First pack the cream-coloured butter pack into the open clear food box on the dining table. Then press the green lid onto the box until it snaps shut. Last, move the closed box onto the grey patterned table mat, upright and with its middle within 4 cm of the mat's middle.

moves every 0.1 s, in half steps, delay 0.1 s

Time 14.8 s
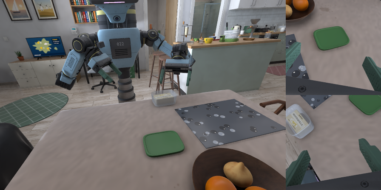C527 R462554401566572478468501405094e380568436 L531561384472555421406500533110e580563490

R406466466501520504500 L456502403500460500500
R406466466500522502500e450478507 L456500403500460500500
R406468466500522502500e453480511 L457500407500462500500
R404468466500520502500e451476511 L459500417498466498500e431464423
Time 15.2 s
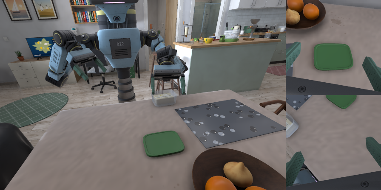C527 R442546394561573468453501412110e367563438 L521562363495555417400499505110e561567468

R406466466500520502500e440462514 L468498429498472498500e472430432
R406466466500522502500e432452517 L482498447500478500500e489430449
R407468468500522502500 L488498466500484502500e488450466
R418470473500518502500 L494498483e492474483
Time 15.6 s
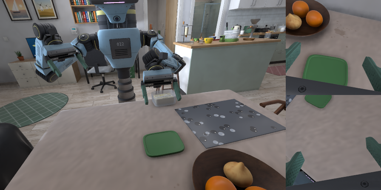C527 R421539387554574460440501420110e355555441 L514562350511555417401500486110e551556453

R431476477500514502500
R450482480500512502500 L502500500500500500500
R466488487500508502500
R484494493 L500500500
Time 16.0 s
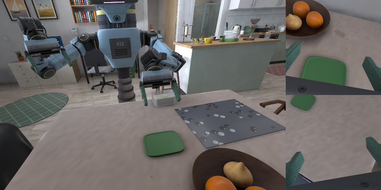C527 R407534382549574455432500427110e348550444 L514562348513555417401500484110e550553451

hold
R500502500
hold
hold
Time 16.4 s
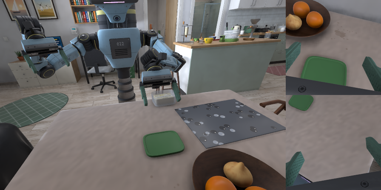C527 R406534382549574454431500427110e347549444 L514562348513555417401500484110e550553451

Le512484497
Le523464495
Le525456494
Le521454493
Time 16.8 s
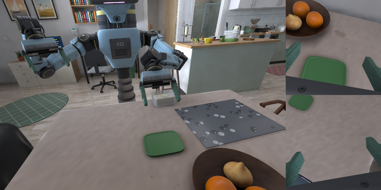C527 R406534382549574454431500427110e347549444 L514562348513555417401500484110e554547450

Le519452494
L502498500e515456495
Le510472498
hold
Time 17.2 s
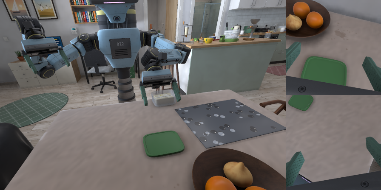C527 R406534382549574454431500427110e347549444 L514561348513554417401500484110e557539450

hold
hold
R500506500e500508500 L500508500e500506500
R500520500e500522500 L500522500e500520500
R500536500e500536500 L500536500e500534500
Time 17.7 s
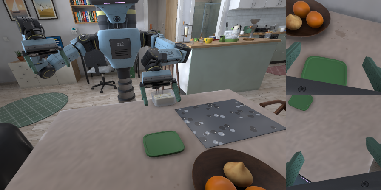C527 R406536382549574454431500427110e347552444 L514564348513555417401500485110e557540449

R500546500e498544502 L500546500e500544500
R500552500e497548505 L500552500e500548500
R500548500e499548504 L500550500e500546500
R500542500e500542500 L500542500e500542500
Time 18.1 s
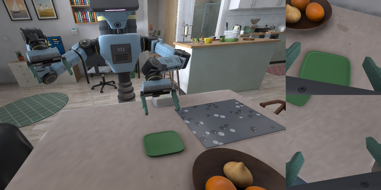C527 R406547382549574454431500427110e347562445 L514575348513555417401500484110e557550450

R500542500e500542500 L500540500e500542500
R500542500e500542500 L498542500e500542500
R500540500e500542500 L498542500e500542500
R500538500e500540498 L500538500e500540500
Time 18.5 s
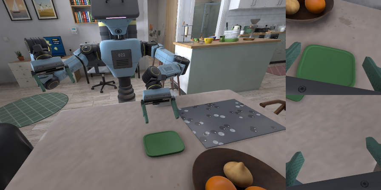C527 R406556382549574454431500427110e347571445 L514584348513555417401500485110e557559450

R500530500e503536493 L500530500e500536500
R500516500e503522495 L500516500e502522500
hold
hold
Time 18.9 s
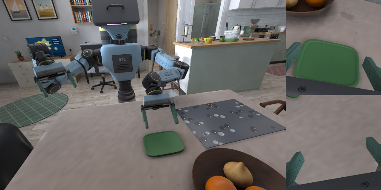C527 R406560382549574454431500427110e347576444 L514588348513555417401500485110e557564449

hold
hold
L506514472500498500466
R500500500 L510526442
